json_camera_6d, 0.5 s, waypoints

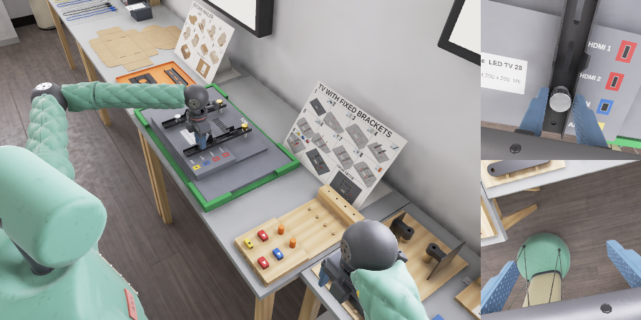R 209 293 747, 0 72 69, 54 58 -61, 110. L -151 -65 1403, 0 72 69, 52 59 -62, 31. Camera 1019, 0 -72 -69
{"right": {"position": [0.209, 0.293, 0.747], "rotation": [0.842, -0.372, 0.390, 0.540, 0.583, -0.608], "gripper": 0.110}, "left": {"position": [-0.151, -0.065, 1.403], "rotation": [0.856, -0.359, 0.371, 0.517, 0.595, -0.616], "gripper": 0.031}}

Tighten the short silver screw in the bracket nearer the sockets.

{"right": {"position": [0.209, 0.293, 0.747], "rotation": [0.842, -0.373, 0.390, 0.540, 0.583, -0.607], "gripper": 0.110}, "left": {"position": [-0.151, -0.065, 1.403], "rotation": [0.021, -0.693, 0.721, 1.000, 0.016, -0.014], "gripper": 0.031}}
